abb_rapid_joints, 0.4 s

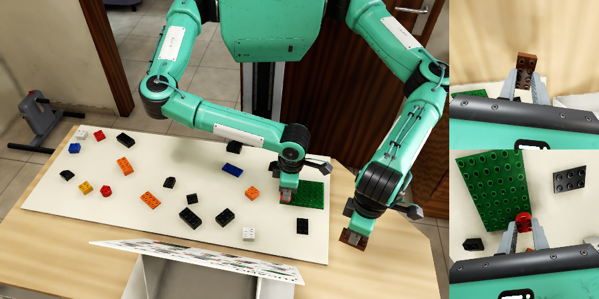R joints 80 11 -94 83 -99 83 -8, 595 35 51, 0 0 -100, 99 -16 0, 25. L joints 80 23 -82 61 80 -88 -81, 754 186 93, 1 0 -100, 88 -48 1, 25. Torso joints 661. Base. Camera 1188 -89 877, -68 -5 -73, -3 100 -5
T_ROB_R: MoveAbsJ [80.0,11.4,-94.0,83.0,-99.5,82.9,-8.1], vmax, fine, tool0;
T_ROB_R: g_MoveTo 24.6;
T_ROB_L: MoveAbsJ [79.9,23.4,-82.5,60.8,79.6,-88.0,-81.5], vmax, fine, tool0;
T_ROB_L: g_MoveTo 24.6;
Set_torso [661.2];
Set_base [0.0,0.0,0.0];

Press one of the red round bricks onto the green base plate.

T_ROB_R: MoveAbsJ [78.9,10.9,-94.6,81.6,-100.0,82.1,-8.8], vmax, fine, tool0;
T_ROB_R: g_MoveTo 0.0;
T_ROB_L: MoveAbsJ [79.9,23.0,-82.5,59.8,79.7,-88.0,-82.0], vmax, fine, tool0;
T_ROB_L: g_MoveTo 0.0;
Set_base [0.0,0.1,0.0];
